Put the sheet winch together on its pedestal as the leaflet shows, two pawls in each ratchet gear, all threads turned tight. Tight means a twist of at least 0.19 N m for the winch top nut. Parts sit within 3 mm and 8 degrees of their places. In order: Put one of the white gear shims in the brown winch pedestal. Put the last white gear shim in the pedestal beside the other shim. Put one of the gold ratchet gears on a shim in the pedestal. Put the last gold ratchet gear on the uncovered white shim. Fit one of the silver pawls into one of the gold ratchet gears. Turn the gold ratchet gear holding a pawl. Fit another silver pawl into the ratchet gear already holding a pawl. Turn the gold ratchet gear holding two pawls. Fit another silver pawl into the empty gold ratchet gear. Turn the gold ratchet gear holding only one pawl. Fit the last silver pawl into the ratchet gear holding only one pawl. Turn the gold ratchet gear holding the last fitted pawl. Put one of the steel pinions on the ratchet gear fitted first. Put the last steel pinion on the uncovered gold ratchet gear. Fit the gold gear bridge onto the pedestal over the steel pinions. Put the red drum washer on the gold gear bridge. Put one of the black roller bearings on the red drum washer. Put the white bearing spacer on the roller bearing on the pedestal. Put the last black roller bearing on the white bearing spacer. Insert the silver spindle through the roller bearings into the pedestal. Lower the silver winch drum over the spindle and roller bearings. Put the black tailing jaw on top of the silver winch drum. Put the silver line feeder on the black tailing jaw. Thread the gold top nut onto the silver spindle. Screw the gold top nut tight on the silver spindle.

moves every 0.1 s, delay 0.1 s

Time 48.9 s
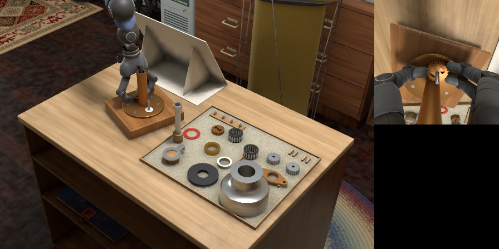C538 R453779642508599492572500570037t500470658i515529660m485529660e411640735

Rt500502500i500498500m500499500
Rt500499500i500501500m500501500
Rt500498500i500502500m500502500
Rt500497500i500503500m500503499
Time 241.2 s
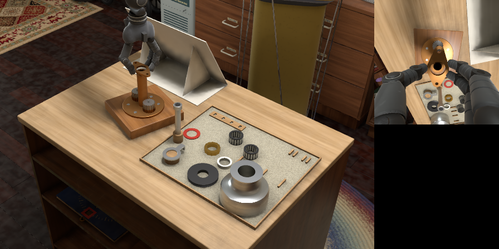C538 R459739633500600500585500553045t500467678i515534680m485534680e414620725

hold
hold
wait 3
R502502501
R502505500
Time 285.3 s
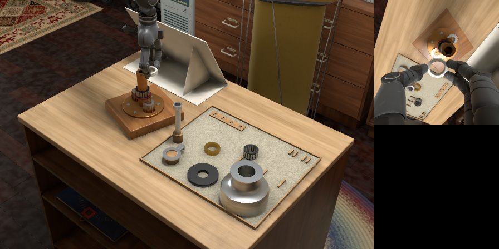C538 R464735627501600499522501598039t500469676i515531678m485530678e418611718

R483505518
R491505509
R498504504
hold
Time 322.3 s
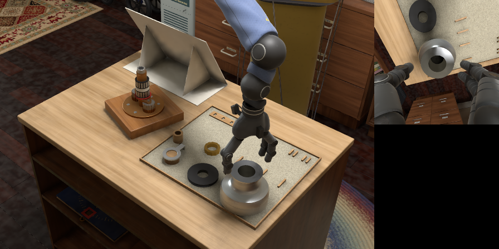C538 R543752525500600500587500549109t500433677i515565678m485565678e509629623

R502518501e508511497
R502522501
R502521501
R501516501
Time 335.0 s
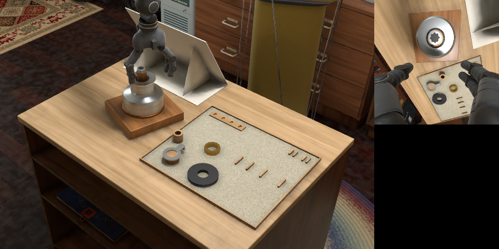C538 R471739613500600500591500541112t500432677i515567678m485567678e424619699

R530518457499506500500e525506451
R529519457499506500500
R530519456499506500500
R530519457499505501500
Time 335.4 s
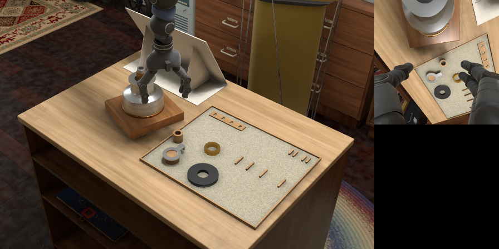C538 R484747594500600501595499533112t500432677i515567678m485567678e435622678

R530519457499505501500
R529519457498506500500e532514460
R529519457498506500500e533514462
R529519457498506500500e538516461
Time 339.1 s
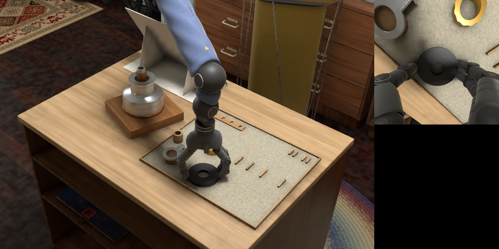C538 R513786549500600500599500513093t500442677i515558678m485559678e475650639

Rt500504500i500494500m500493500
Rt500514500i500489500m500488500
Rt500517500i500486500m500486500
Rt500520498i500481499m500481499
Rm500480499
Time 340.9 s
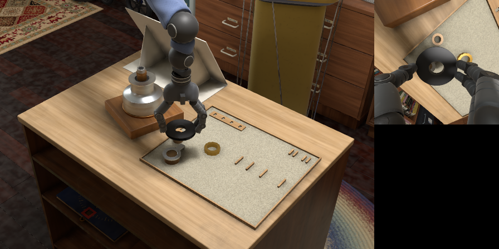C538 R492759582500600499599500513090t500442677i515555678m485556678e442630668

R477472538
R477472539
R476472539e475485541
R477472538e478486540
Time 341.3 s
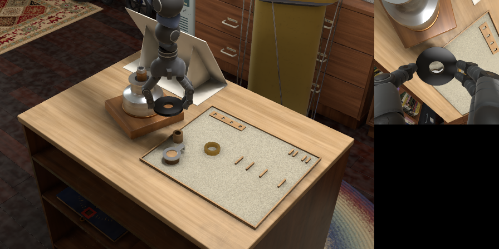C538 R481747598500600499599500513090t500442677i515555678m485556678e430624686

R477472538e480488540
R477473539e480492543
R476474539e481493545
R475479541e483497545
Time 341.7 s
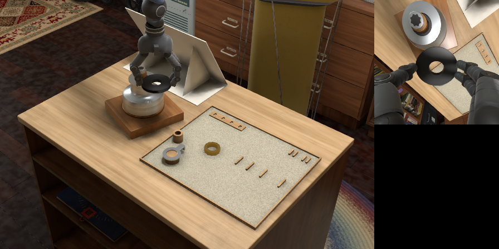C538 R471735615500600499599500513090t500442677i515555678m485556678e421620706

R475486541e484499546
R477495538e488497540
R481502532e491498533
R489506521e494500522
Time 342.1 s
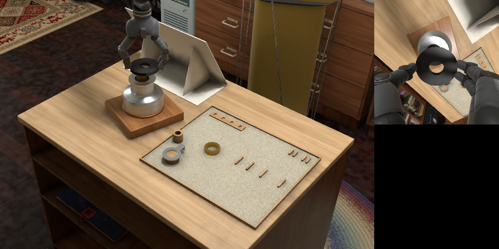C538 R461732630500600499599500513090t500442677i515555678m485556678e415619724

R495507512
hold
R500501502
R501500501
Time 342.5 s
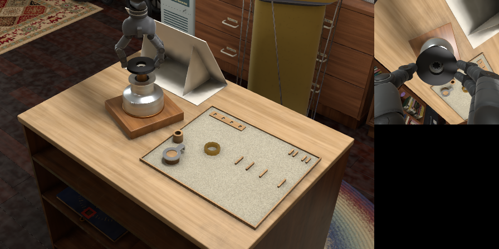C538 R459734633500600500599500513090t500442677i515555678m485556678e414620726

hold
hold
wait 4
R501504501
R501509501
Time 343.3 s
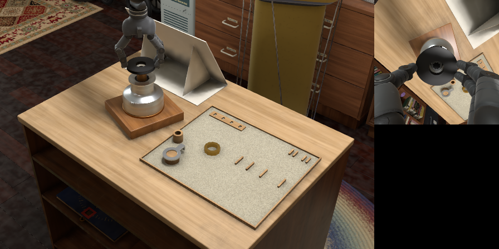C538 R459734633500600500599500513090t500442677i515555678m485556678e414620726

R502511500
R502510499
R502507500
R502504501
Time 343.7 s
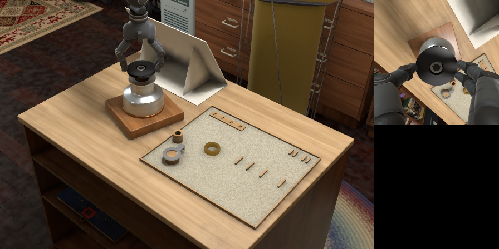C538 R459739633500600500599500513090t500442677i515555678m485556678e414622725

R501501501
R501501500
hold
R502500500
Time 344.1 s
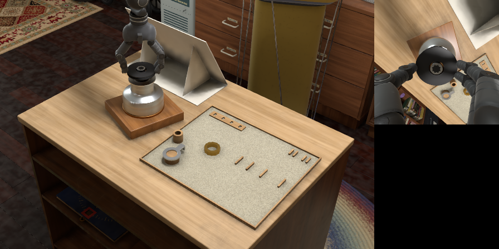C538 R459740633500600500599500513090t500442677i515555678m485555678e414622724

hold
R503500501
R502500502
R501500502
R500500501
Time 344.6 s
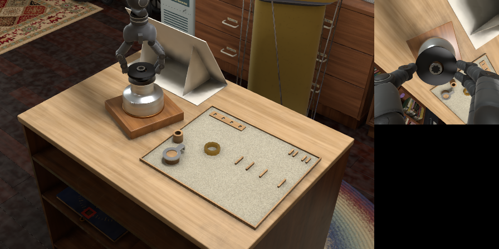C538 R459740633500600500599500513090t500442677i515554678m485555678e414622725

hold
R500500500
hold
R501500500
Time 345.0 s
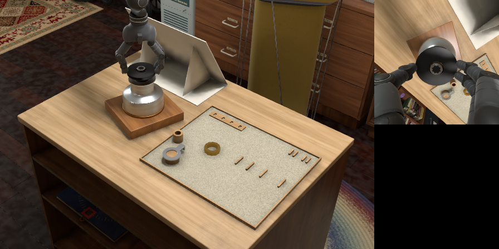C538 R459740633500600500599500513090t500442677i515554678m485555678e414622725

R502501500
hold
hold
hold
R501504501
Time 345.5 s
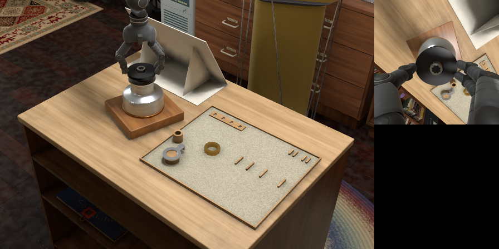C538 R459740633500600500599500513090t500442677i515554678m485555678e414622724

R501510501
R501513501
R502512501
R502508501e500499500
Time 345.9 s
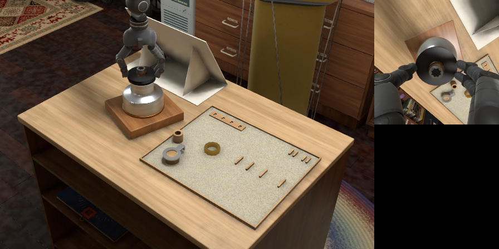C538 R459745633500600500599500513090t500442677i515554678m485555678e414624723

R501504501e500498500
Re499502502
hold
hold
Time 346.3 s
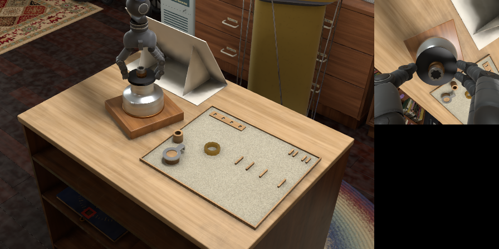C538 R459746633500600500599500513090t500442677i515554678m485555678e415624723

Rt500516499i500487499m500487499
Rt500505500i500496500m500496500
Rt500499500i500501500m500501500
Rt500498500i500502500m500502500
Rt500497500i500503500m500503500
Rt500496500i500504500m500504500
Rt500494500i500507500m500506500
Rt500497500
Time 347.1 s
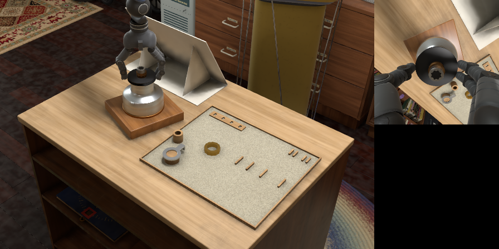C538 R459746633500600500599500513100t500437677i515559678m485560678e414624723

hold
Ri500501500m500501500
hold
R502498501
R502494501
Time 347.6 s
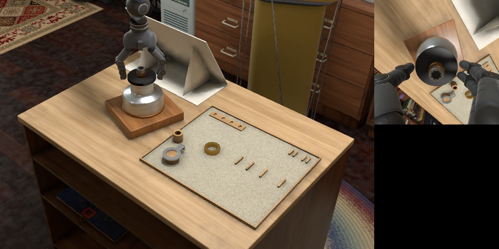C538 R459746633500600500599500513106t500435677i515563678m485563678e414624723

R502485499
R503477496500499500500
R508473488500495500500e504486492
R513475478500492500500
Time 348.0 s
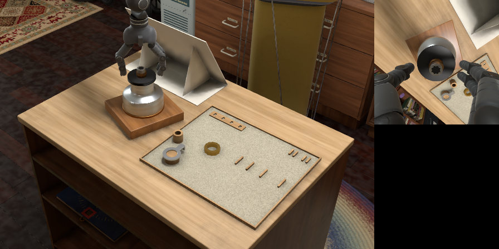C538 R460739631500600499599500515106t500435677i515563678m485563678e415621722

R517487467501489500500
R520502461501486500500
R522514458500485500500e518497453
R522520459499485500500e520501453
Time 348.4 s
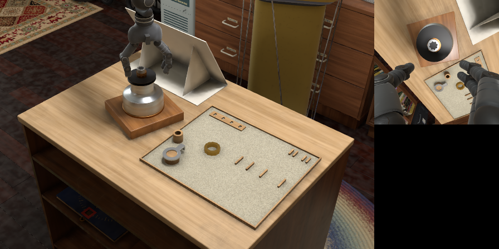C538 R467736617500600501595500532106t500435677i515563678m485563678e422617704

R522524461499485500500e521505454
R521525461499486500500e521507457
R521526460499486500500e523508457
R521526460499485500500
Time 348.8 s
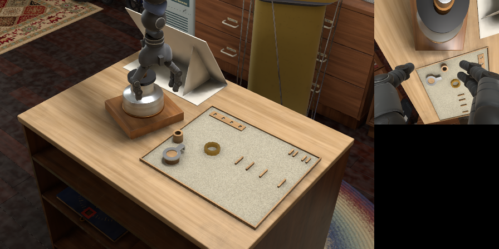C538 R476746599500600501585499552106t500435677i515563678m485563678e432619684

R521525460498485500500
R521526461498486500500
R520528463499487500500
R518530467499488501500e528515465
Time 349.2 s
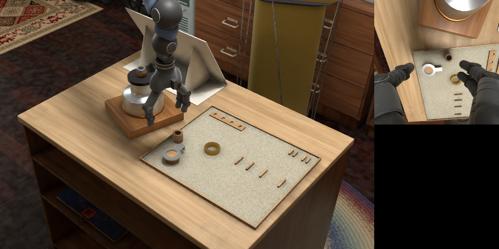C538 R485757581501600501572499569106t500435677i515563678m485563678e444625666

R513532476498491501500e522515474
R508531486498495500500
R503525495499498500500
R501516499499499500500
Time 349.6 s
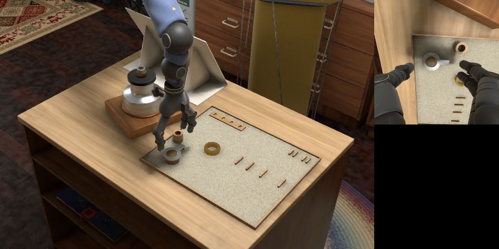C538 R489770572500600501564499577106t500435677i515563678m485563678e451631658

R501508501
hold
hold
hold
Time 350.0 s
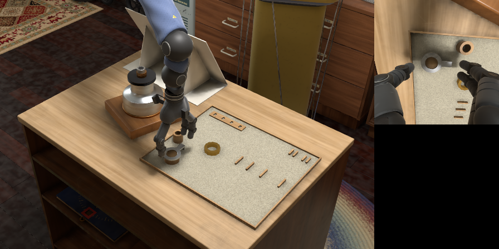C538 R490773572500600500563500577106t500435677i515563678m485563678e452632657

hold
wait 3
R501506501t500503500i500497500m500497500
R500513501i500498500m500498500
R500519501500501500500t500509500i500494500m500494500
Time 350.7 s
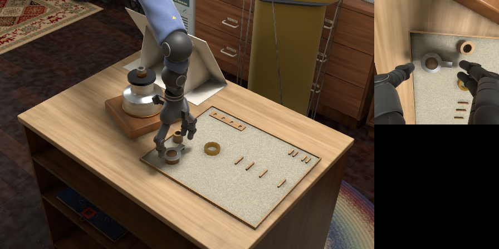C538 R489776572500600500563500577102t500437677i515562678m485562678e452634657

R500520501t500501500i500499500m500498500
R501515501t500505500i500495500m500494500
R501508501t500497500i500501500m500501500
R501503501
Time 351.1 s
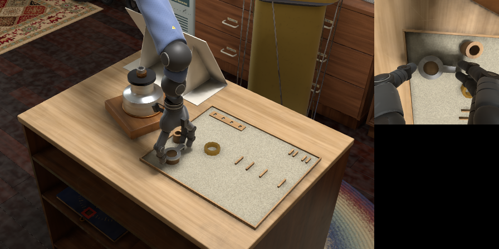C538 R489782572500600500564499577094t500441677i515558678m485558678e453638656

Rt500497500
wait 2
Rt500509500i500492500m500491500
Rt500513500i500488500m500488500
Ri500488500m500488500
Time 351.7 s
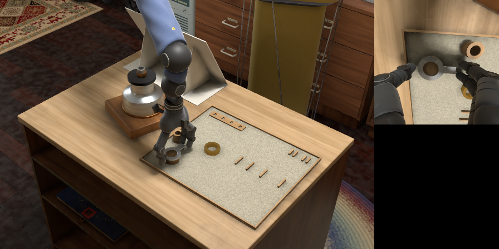C538 R489783572500600500564500577090t500443677i515556678m485556678e453639656

Rt500496500i500500499m500499500
Rt500503500i500496500m500495500
Rt500513499i500490499m500489499
Rt500521498i500486499m500485499
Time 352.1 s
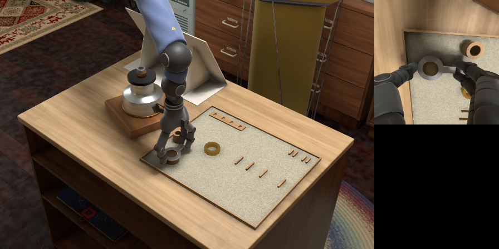C538 R489782572500600500564500577083t500445677i515551678m485551678e453639656

Rt500519498
Rt500522497i500483498m500482498
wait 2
R501498501
R501495501
R501488501
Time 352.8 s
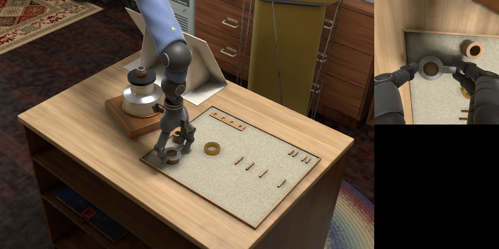C538 R489782572500600500564500577082t500447676i515551678m485551678e452638656

R500481503
R497473510500501500500e492482509
R494467519500503500500
R489464529500504500500
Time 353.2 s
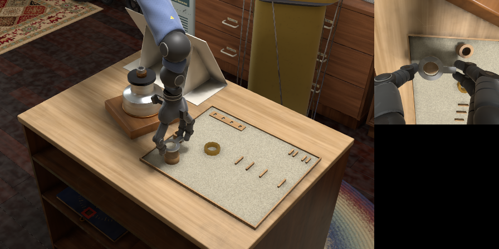C538 R487771576500600500566500576082t500447676i515551678m485551678e448631662

R486465536500505500500
R484466539501506500500
R484467541501506500500e475481537
R484467540501506500500
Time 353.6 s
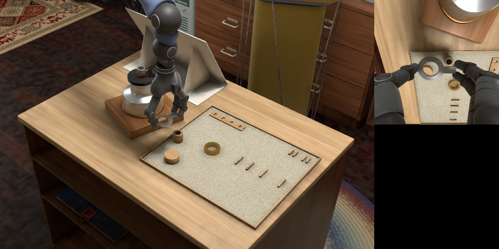C538 R480756592500600499571501570082t500447676i515551678m485551678e435622678

R484466540501506500500
R484467540501506500500
R484467541501506500500
R484467541501506500500e482488543
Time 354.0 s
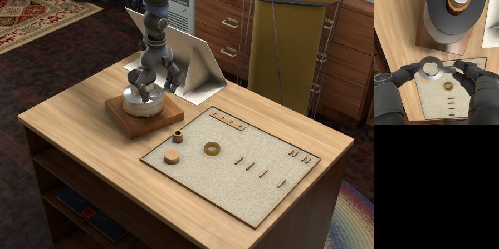C538 R473742609500600499577501563082t500447676i515551678m485551678e425617698

R484468541502505500500
R484474542502506500500
R483483542501506500500
R485497537501505500500
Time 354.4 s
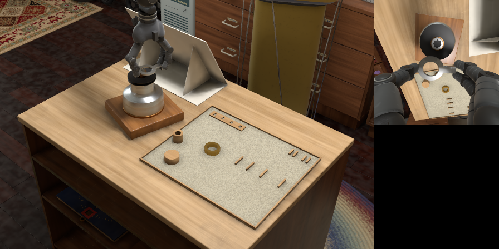C538 R466731627500600499582500557082t500447676i515551678m485551678e417615718

R489510530501504500500
R494515517e496507513
R498513507501501501500
R501506502
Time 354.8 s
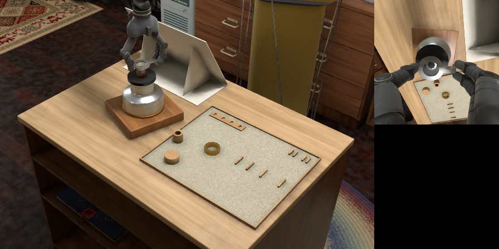C538 R462736635500600500584500554082t500447676i515551678m485551678e415618725

hold
hold
hold
hold
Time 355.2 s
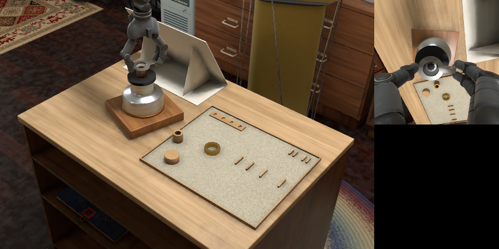C538 R462736635500600500585500553082t500447676i515551678m485551678e415619726

hold
hold
hold
R501500501
hold
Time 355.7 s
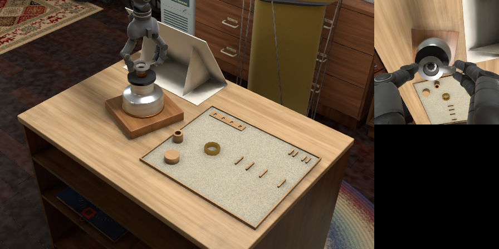C538 R462736635500600500585500553082t500447676i515551678m485551678e415619725

R501504501500501500500
R501509501500502500500
R501512501500502500500
R501512501500502500500
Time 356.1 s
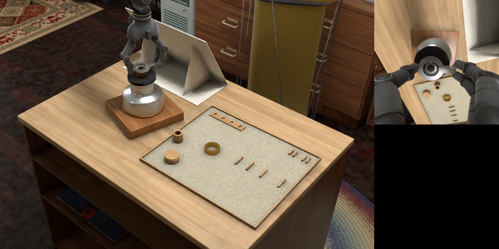C538 R462740635500600500586500551082t500447676i515551678m485551678e415620725

R501508501
R501504501
R501502501
R501501500
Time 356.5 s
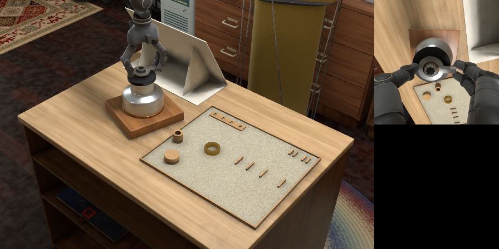C538 R462742635500600500586500551082t500447676i515551678m485551678e415621724

hold
R502500500
R502500501
R502500502
hold
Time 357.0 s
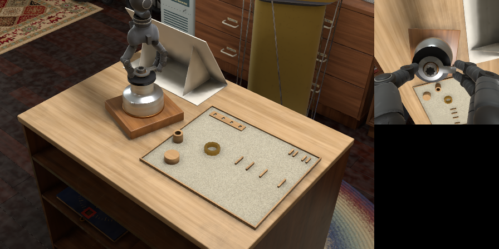C538 R462743635500600500586500551082t500447676i515551678m485551678e415621724

R501500502
R500500502
R499501501
R500501500
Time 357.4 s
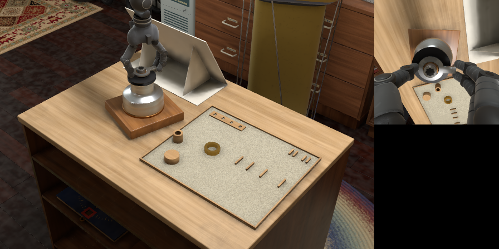C538 R462743635500600500586500551082t500447676i515551678m485551678e415621724

hold
R501500500
hold
R501500501
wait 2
R501501501
hold
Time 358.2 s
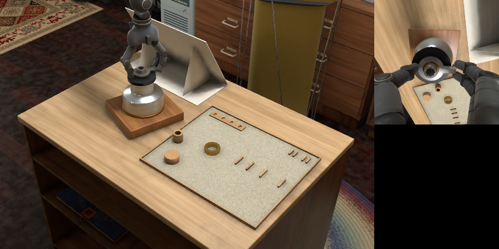C538 R462743635500600500586500551082t500447676i515551678m485551678e415622724

R501501501
R501501501
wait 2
R501501500t500510499i500491499m500491499
Rt500499500i500499500m500499500
Rt500498500i500501500m500501500
R501501501t500497500i500502500m500502500
Rt500497500i500503500m500503500
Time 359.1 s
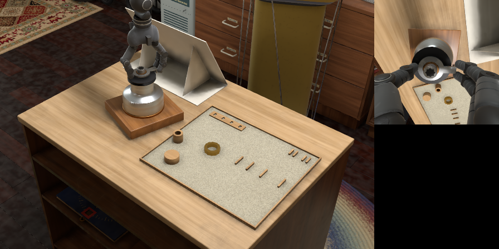C538 R462744635499600500586501551086t500445676i515553678m485553678e415622724

Rt500495500i500505500m500505500
Rt500495500
hold
Ri500501500m500501500
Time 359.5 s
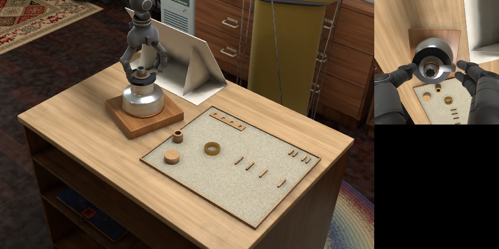C538 R462744635500600500586500551095t500440676i515558678m485558678e415622724

hold
Rt500500501
R501498500
R501497500t500501500
R502495501
R502495501
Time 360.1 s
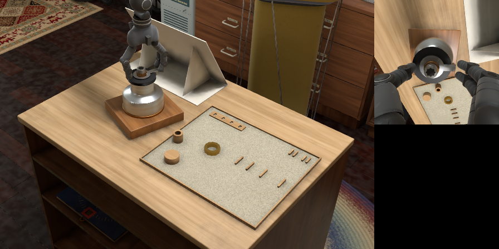C538 R462743635500600500586500551095t500440677i515558678m485558678e415621724

R501495501
R501496501
hold
hold
